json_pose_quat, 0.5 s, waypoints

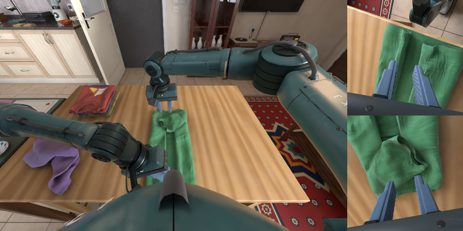R 517 36 907, 12 -7 -99, -2 100 -8, 30. L 255 25 879, 1 -49 -87, -4 87 -49, 25. Base. Head 0 45. Camera 111 0 1279, 71 0 -71, 0 -100 0
{"right": {"position": [0.517, 0.036, 0.907], "rotation": [0.061, -0.014, 0.997, -0.038], "gripper": 0.030}, "left": {"position": [0.255, 0.025, 0.879], "rotation": [0.001, 0.018, -0.967, 0.253], "gripper": 0.025}, "base": [0.000, 0.000, 0.000], "head": [0.000, 0.787]}

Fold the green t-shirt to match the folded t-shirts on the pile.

{"right": {"position": [0.517, 0.034, 0.910], "rotation": [0.058, -0.007, 0.998, -0.034]}, "left": {"position": [0.256, 0.026, 0.881], "rotation": [0.001, 0.018, -0.969, 0.244]}}
